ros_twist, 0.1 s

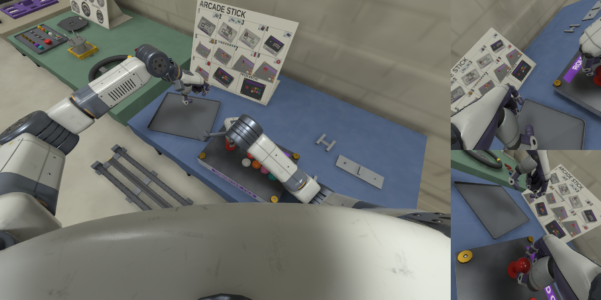R 443 -39 112, -1 1 -100, 100 7 -1, 17, tips 14 25 125, 16 69 126, 6 45 69, -10 41 62, -21 41 56. L 608 83 163, 0 1 -100, -56 83 1, 28, tips 16 -17 107, 16 -77 108, 7 -43 74, -10 -40 66, -21 -39 59. Base. Head -3 62. Camera 114 -4 647, 47 -2 -88, -5 -100 0

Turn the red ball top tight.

right_twist: {linear: {x: 0.000, y: 0.000, z: 0.000}, angular: {x: 0.00, y: 0.00, z: 0.00}}
right_gripper: {position: 0.019}
right_thumb: {thumb_x: -0.002, thumb_y: -0.022, thumb_z: 0.000}
right_index: {index_x: -0.006, index_y: 0.032, index_z: -0.001}
right_middle: {middle_x: 0.000, middle_y: 0.000, middle_z: 0.000}
right_ring: {ring_x: 0.000, ring_y: 0.000, ring_z: 0.000}
right_little: {little_x: 0.000, little_y: 0.000, little_z: 0.000}
left_twist: {linear: {x: 0.000, y: 0.000, z: 0.000}, angular: {x: 0.00, y: 0.00, z: 0.00}}
left_gripper: {position: 0.028}
left_thumb: {thumb_x: 0.000, thumb_y: 0.000, thumb_z: 0.000}
left_index: {index_x: 0.000, index_y: 0.000, index_z: 0.000}
left_middle: {middle_x: 0.000, middle_y: 0.000, middle_z: 0.000}
left_ring: {ring_x: 0.000, ring_y: 0.000, ring_z: 0.000}
left_little: {little_x: 0.000, little_y: 0.000, little_z: 0.000}
cmd_vel: {linear: {x: 0.000, y: 0.000}, angular: {z: 0.00}}
head: {pan: 0.00, tilt: 0.00}
